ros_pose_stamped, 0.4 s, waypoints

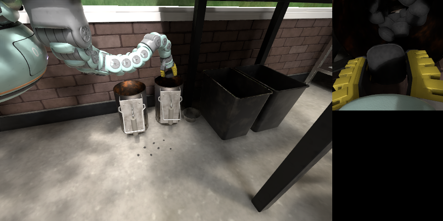R 667 280 344, 26 16 -95, -90 39 -18, 46. Camera 378 -547 719, 25 76 -60, 95 -30 2
pose: {position: {x: 0.6668, y: 0.2803, z: 0.3435}, orientation: {x: -0.552, y: 0.819, z: -0.005, w: 0.156}}
gripper: {position: 0.0457}

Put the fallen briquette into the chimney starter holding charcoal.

pose: {position: {x: 0.6742, y: 0.2987, z: 0.2643}, orientation: {x: -0.549, y: 0.818, z: -0.004, w: 0.172}}
gripper: {position: 0.0368}
